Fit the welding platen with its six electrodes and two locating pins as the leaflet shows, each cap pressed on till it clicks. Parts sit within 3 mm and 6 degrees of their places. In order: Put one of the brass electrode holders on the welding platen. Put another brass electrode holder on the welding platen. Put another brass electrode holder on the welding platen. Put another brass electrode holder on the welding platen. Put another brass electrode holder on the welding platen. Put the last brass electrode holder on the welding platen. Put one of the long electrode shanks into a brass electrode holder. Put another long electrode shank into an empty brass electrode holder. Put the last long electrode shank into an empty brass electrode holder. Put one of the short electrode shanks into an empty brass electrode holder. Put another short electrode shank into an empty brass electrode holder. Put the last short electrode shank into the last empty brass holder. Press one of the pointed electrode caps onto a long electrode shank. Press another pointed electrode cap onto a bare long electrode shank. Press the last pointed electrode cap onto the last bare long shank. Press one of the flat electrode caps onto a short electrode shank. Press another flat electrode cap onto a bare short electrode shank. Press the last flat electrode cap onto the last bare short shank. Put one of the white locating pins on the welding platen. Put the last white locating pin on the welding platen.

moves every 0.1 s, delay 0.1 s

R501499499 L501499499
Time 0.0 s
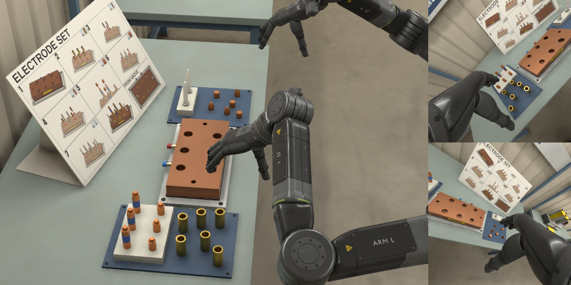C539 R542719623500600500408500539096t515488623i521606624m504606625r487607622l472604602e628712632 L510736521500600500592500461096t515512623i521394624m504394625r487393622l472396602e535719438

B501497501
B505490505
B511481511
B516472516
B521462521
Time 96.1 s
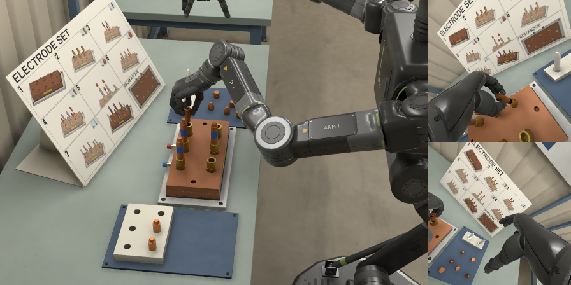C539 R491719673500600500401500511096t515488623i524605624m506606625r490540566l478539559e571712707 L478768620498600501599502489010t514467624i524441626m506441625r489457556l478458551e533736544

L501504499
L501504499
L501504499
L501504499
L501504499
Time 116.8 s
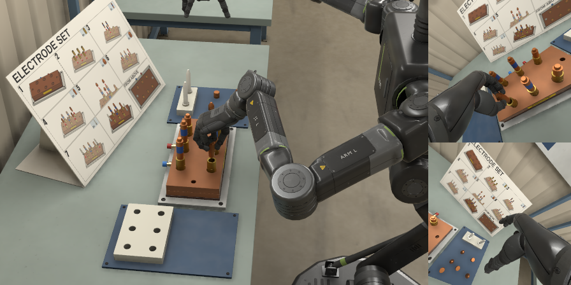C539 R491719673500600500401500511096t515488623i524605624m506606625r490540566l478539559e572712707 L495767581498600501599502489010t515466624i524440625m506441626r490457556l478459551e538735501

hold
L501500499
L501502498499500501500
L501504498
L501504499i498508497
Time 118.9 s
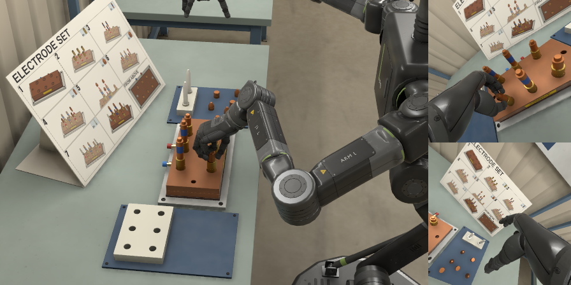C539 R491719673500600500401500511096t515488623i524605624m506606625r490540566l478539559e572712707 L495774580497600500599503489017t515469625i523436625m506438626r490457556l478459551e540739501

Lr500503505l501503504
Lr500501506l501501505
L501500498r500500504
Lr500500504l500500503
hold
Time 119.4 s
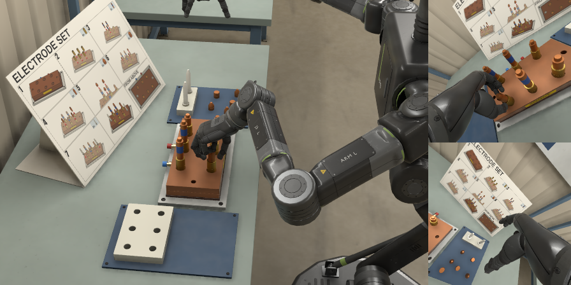C539 R491719673500600500401500511096t515488623i524605624m506606625r490540566l478539559e572712707 L495775580497600500599503489026t515474625i523433625m506432625r490459563l479461557e540739501

Lr500500502l500500502
hold
R501499499t500502501i500496501m500498500 Lr500500501
R501505498t500507501i500490501m500493500 L501493499
R502513497t500511501i500486501m500488500 L501485499
R503524497t500512501i500488500m500488500 L501475499
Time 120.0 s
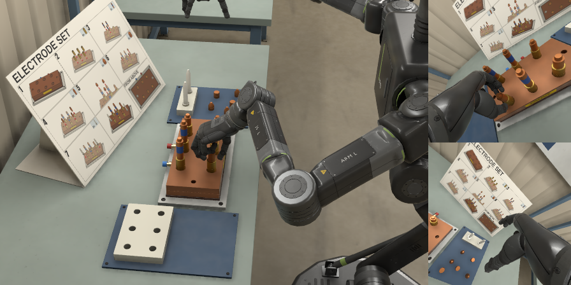C539 R491721673500600500401500511092t515492624i524598626m506602625r490540566l478539559e572714707 L495773580497600500599503489026t515474625i523433625m506432625r490460566l478461559e539738501

R503533497t500512500i500489500m500488500 L501467497
R503544495t500512500i500489500m500488500 L500461485500504500500e498478488
R504551494t500512500i500489500m500488500 L499463470499509500500
R504556493t500512500i500489500m500488500 L498468456500511499500
R504555492t500511500i500488500m500488500 L498475450500512498500
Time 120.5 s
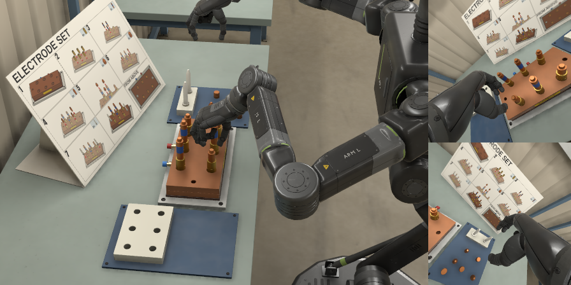C539 R492743671500600500401500511055t515511625i524579626m506582625r490540566l478539559e578724710 L494757572497600500598503481026t515474625i523433625m506432625r490460566l478461559e541729491

R504556493t500510500i500492500m500488500 L498480447500512499500
R504557494t500509500i500494500m500495500 L498484445500513499500
R504555494t500503500i500497500m500495500 L498489445500512499500
R504552494t500503500 L497492445500512499500
R503546495t500502499i500497499 L497496445500508499500
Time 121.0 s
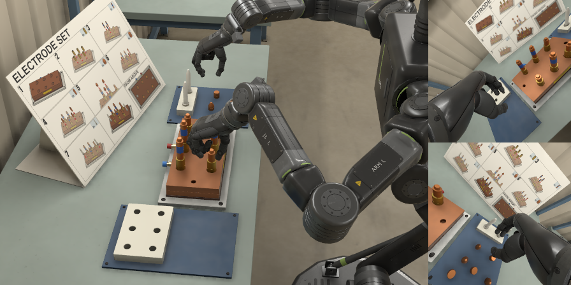C539 R494771668500600500401500511030t515523625i524568626m506570625r490540566l478539559e583734710 L493749545499600500592501461026t515474625i523433625m506432625r490460566l478461559e558724470

R502537497t500509498i499495499m500496499r500501498l501500499 L498500445e534490472
R502524498t500501500i500499500m500499500r500501500l501500500 L499506452
R502515499t500505499i500498500m500497499r500500499 L499511460
R502507500t500498501i500503500m500501500r500500501l500500501 L500514474
Ri500502500 L500515486
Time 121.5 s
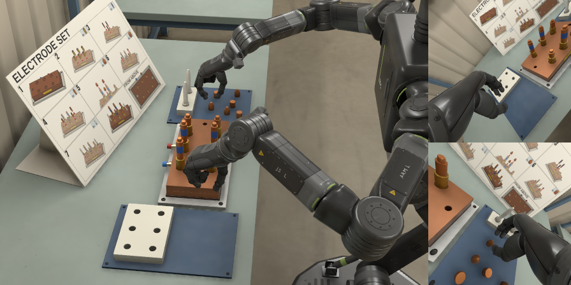C539 R494786666500600500401500511021t515529624i524565625m506566625r490540566l479539559e584739709 L492751521500600500590500456026t515474625i523433625m506432625r490460566l478461559e572721460

L500510495
L501504499
hold
hold
hold
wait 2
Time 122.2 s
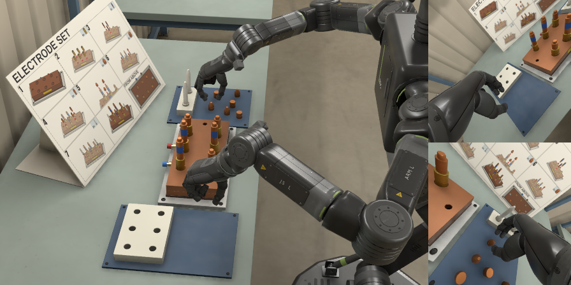C539 R494787666500600500401500511025t515527624i524567625m506567625r490540566l479539560e584739709 L492755519500600500590500456026t515474625i523433625m506432625r490460566l478461559e573722459

R501498500 L501499502
hold
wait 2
R501506501
R500512501500501500500
R501516501
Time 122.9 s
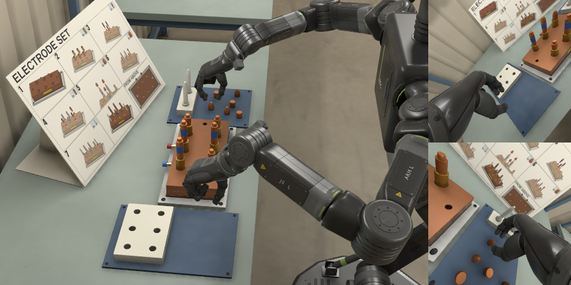C539 R494788667500600500401500511025t515527624i524567625m506567625r490540566l479539560e584740709 L492755519500600500590500456026t515474625i523433625m506432625r490460566l478461559e573722459

R501515500t500503500i500498500m500498500
R501513500t500505500i500496500m500496500
R500508500t500505500i500496500
R501504500t500504500i500496500m500496500
Rt500504500i500496500m500496500
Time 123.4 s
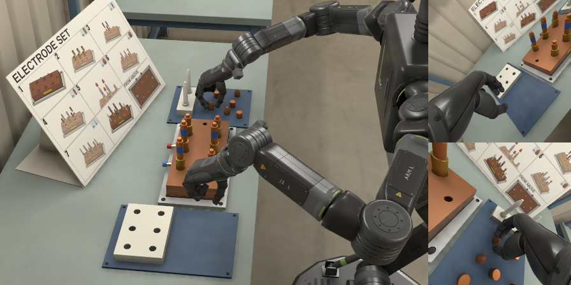C539 R494795667500600500401500511017t515531624i524563625m506563625r490540566l479539560e585742708 L492755519500600500590500456026t515474625i523433625m506432625r490460566l478461559e573722459

R501499500t500504500i500496500m500496500
Rt500499500m500501500
Rt500507498i499497499m500498499r500500499l500500499
Rt501515495i499495498m500494497r500500497l500500497
Rl501500497
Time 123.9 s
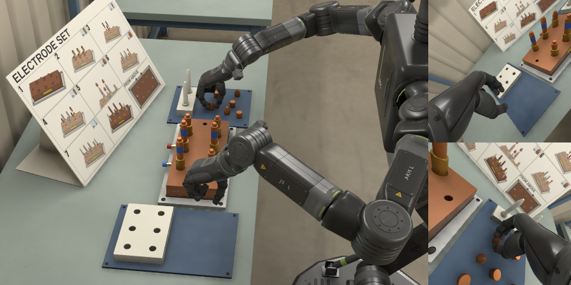C539 R494795667500600500401500511013t515533624i524560625m506561625r490540566l479539559e585742708 L492755519500600500590500456026t515474625i523433625m506432625r490460566l478461559e573722459

Ri499493498m500493498r500500497
Rr500500497l501501498
R501495500m500493497l501500498
R501488500r500500497l500500498
R499478496t502514496r500500497l500500498
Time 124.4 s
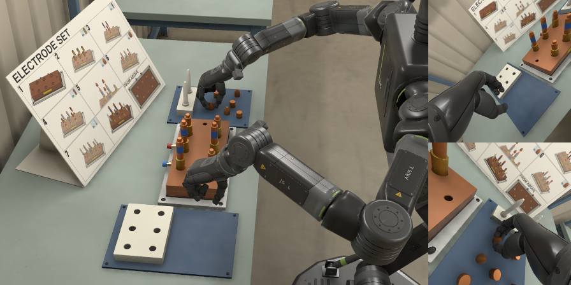C539 R494794667500600500401500511011t515534624i524560625m506561625r490540561l479540555e585741708 L492755519500600500590500456026t515474625i523433625m506432625r490460566l478461559e573722459

R497470488t502514495l500500498
R495464477t502515495m499493497r500501497l500501498
R493462466i499493497l500501498
R490463458i499492497m500492497
R489465453
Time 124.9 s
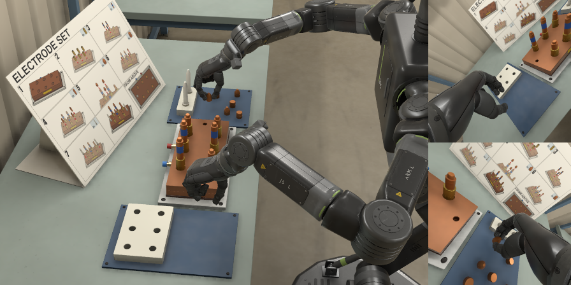C539 R492778656500600500401500511011t516535624i524560625m506561625r490541557l479541552e575738703 L492755519500600500590500456026t515474625i523433625m506432625r490460566l478461559e573722459

R488468451t501515495r499501499l500501499
R488471450e464495465
R488473450t501516494e465494462 L501498501
R488474449r500502499e467492460
R488476448t501517494i498492497m499491496
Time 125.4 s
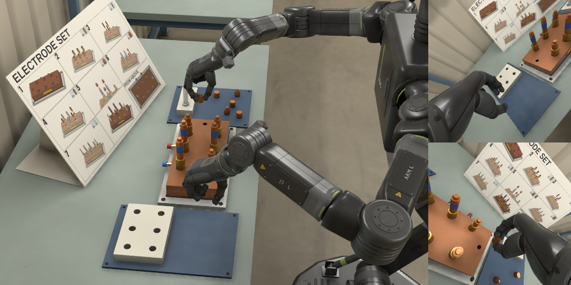C539 R485763631500600500401500512010t516535624i524560625m507561625r490542556l478542551e557734685 L492755519500600500590500456026t515474625i523433625m506432625r490460566l478461559e573722459

R488479447
R488481447500500501500t502517494i498491497
R487482446
R487486448t502518494e481478454
R487489448
